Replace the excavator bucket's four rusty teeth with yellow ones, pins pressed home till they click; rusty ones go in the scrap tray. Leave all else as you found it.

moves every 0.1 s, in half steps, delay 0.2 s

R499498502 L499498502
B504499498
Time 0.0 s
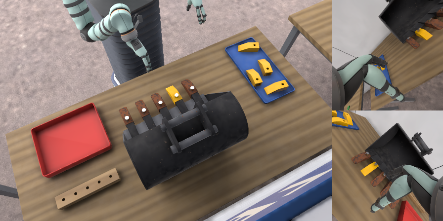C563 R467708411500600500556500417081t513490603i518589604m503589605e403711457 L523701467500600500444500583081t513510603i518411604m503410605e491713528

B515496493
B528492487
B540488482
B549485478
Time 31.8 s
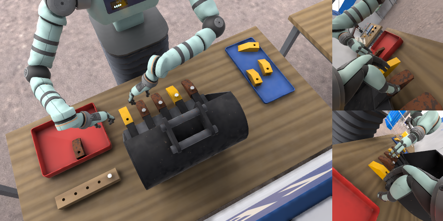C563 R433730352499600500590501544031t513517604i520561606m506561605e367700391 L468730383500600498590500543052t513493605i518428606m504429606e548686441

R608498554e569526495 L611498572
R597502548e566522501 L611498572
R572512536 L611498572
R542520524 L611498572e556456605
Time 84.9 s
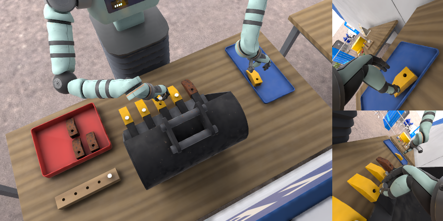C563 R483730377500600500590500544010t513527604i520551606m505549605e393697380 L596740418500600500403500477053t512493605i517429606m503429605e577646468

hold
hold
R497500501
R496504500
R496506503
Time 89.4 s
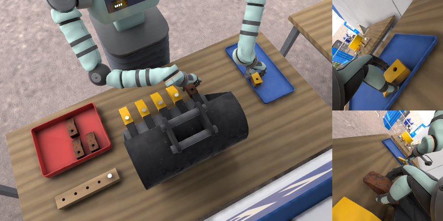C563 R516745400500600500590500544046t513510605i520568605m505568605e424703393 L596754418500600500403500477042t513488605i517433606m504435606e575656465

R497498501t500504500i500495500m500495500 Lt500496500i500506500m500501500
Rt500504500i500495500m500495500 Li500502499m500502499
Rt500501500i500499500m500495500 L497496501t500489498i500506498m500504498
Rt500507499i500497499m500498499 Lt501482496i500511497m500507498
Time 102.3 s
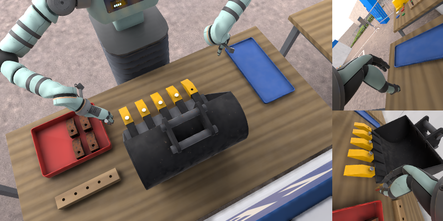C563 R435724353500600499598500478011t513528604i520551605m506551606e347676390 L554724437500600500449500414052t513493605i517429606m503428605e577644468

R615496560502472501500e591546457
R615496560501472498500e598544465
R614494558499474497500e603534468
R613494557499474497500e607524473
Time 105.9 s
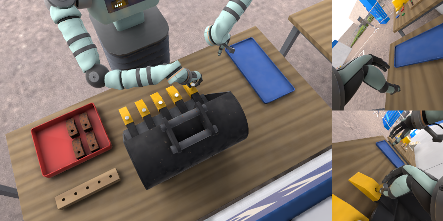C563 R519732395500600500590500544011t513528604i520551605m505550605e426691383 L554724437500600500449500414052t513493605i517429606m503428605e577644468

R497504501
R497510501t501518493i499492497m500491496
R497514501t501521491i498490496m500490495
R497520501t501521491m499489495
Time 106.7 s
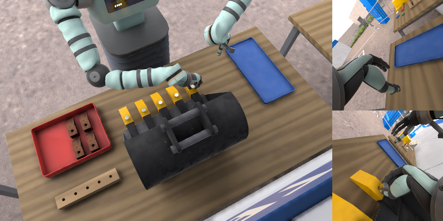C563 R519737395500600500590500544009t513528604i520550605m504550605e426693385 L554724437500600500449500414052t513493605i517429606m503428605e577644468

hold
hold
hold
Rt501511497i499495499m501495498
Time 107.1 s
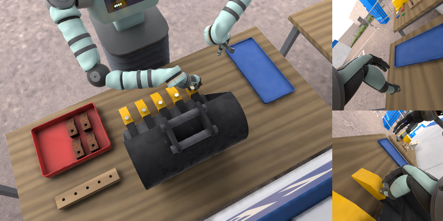C563 R519739395500600500590500544009t513528604i520550605m504550605e426694385 L554724437500600500449500414052t513493605i517429606m503428605e577644468

R499504502t500499500i500499500m500499500
R499496502i500501500m500501500
R497488501t500499500i500502500m499502500
R493468501t500499500i500502500m500503500
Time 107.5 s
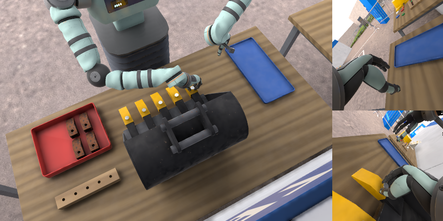C563 R519739395500600500590500544013t513526604i520551605m504550605e426694385 L554724437500600500449500414052t513493605i517429606m503428605e577644468

R484452500500502500500t500498500i500503500m500503500e489490487
R459450495500506500500t500492500i500509500m500509500
R434456490500508500500t500486500i500514500m501514500
R405470485500510500500t500485500i500514500m501515500
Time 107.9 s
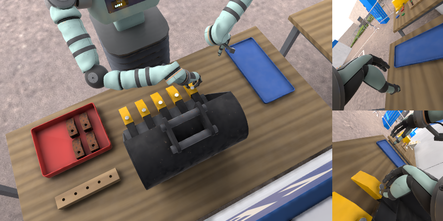C563 R515731394500600500591500542020t512523604i520556605m504555605e422692382 L555724437500600500449500414052t513493605i517429606m503428605e577644468

R384480483502514501500
R375484482502516501500i500505500
R374484484502516501500
R374486484502514501500e373488509
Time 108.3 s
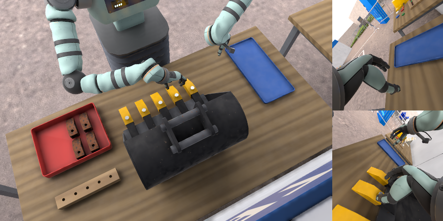C563 R491725390501600499595499532048t512509604i520570605m505570605e398692377 L554724437500600500449500414052t513493605i517429606m503428605e577644468

R375486482501514503500e375482519
R379486482501514503500
R391488487502514501500
R419490489502510501500
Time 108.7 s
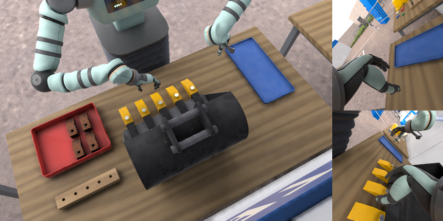C563 R464722386501600499598499521050t512508604i520571605m505570605e369688380 L554724437500600500449500414052t513493605i517429606m503428605e577644468

R447492493501506503500
R474496497
hold
hold
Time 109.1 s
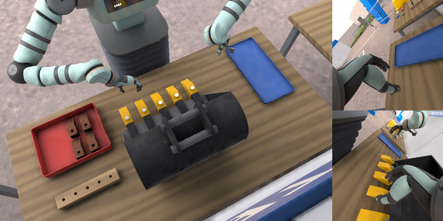C563 R451721384500600500599500516050t512508604i520571605m505570605e356682384 L554724437500600500449500414052t513493605i517429606m503428605e577644468

hold
hold
hold
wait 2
R501498503
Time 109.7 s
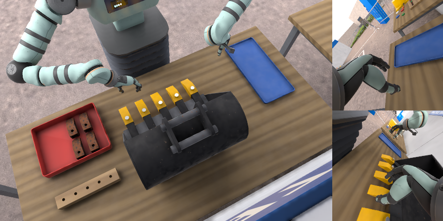C563 R452721384500600500599500516050t512508604i520571605m505570605e357682384 L554724437500600500449500414052t513493605i517429606m503428605e577644468

hold
hold
hold
hold
hold
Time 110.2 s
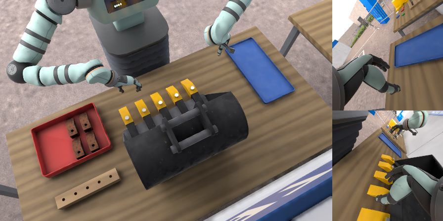C563 R452721384500600500599500516050t512508604i520571605m505570605e357682384 L554724437500600500449500414052t513493605i517429606m503428605e577644468

hold
hold
hold
hold
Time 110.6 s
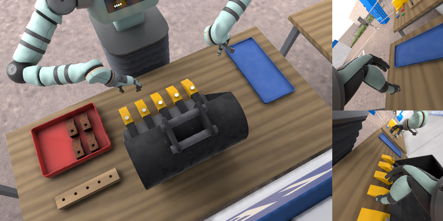C563 R452721384500600500599500516050t512508604i520571605m505570605e357682384 L554724437500600500449500414052t513493605i517429606m503428605e577644468

hold
hold
hold
hold
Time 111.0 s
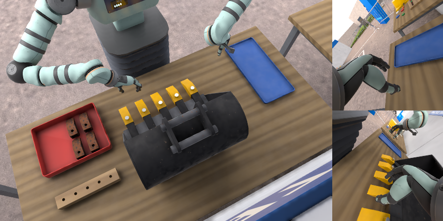C563 R452721384500600500599500516050t512508604i520571605m505570605e357682384 L554724437500600500449500414052t513493605i517429606m503428605e577644468

done
